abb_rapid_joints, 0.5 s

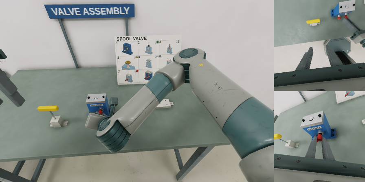R joints 88 3 -109 132 -154 95 -31, 498 125 77, 72 33 -61, -3 -86 -50, 19. L joints 113 63 -78 128 -61 108 -111, 406 323 296, 0 0 -100, -2 -100 0, 48. Torso joints 678. Camera 137 -6 558, 72 -7 -69, -10 -99 0
T_ROB_R: MoveAbsJ [87.9,2.9,-108.8,131.9,-154.4,94.6,-30.8], vmax, fine, tool0;
T_ROB_R: g_MoveTo 18.7;
T_ROB_L: MoveAbsJ [113.0,63.3,-77.8,128.0,-60.7,108.4,-110.7], vmax, fine, tool0;
T_ROB_L: g_MoveTo 48.4;
Set_torso [678.0];

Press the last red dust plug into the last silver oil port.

T_ROB_R: MoveAbsJ [88.3,4.0,-108.7,130.5,-154.4,92.4,-31.9], vmax, fine, tool0;
T_ROB_R: g_MoveTo 12.7;
T_ROB_L: MoveAbsJ [112.9,63.4,-77.8,128.0,-60.7,108.4,-110.8], vmax, fine, tool0;
